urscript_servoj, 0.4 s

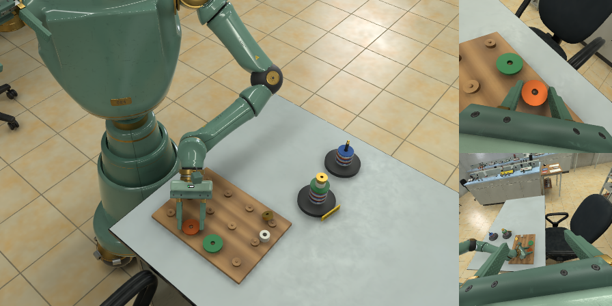R joints 94 54 -38 130 -116 91 3, 412 -130 580, 59 65 -48, 75 -66 4, 110. L joints 39 39 -77 102 10 -60 -89, 500 147 32, 73 -16 -66, -21 -98 1, 49. Torso joints 349. Base. Camera 1210 119 1106, -66 12 -74, 19 98 0
servoj([1.6427, 0.9398, -0.6580, 2.2728, -2.0286, 1.5914, 0.0544]) # right
rq_move(0) # right
servoj([0.6866, 0.6830, -1.3390, 1.7722, 0.1750, -1.0487, -1.5523]) # left
rq_move(142) # left
set_torso([0.349])
set_base([0.000, 0.000, 0.0000])

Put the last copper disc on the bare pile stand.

servoj([1.6441, 0.9388, -0.6586, 2.2735, -2.0295, 1.5922, 0.0557]) # right
servoj([0.6834, 0.7833, -1.2837, 1.9426, 0.2762, -1.1899, -1.5143]) # left
rq_move(165) # left
set_base([0.000, 0.000, 0.0002])
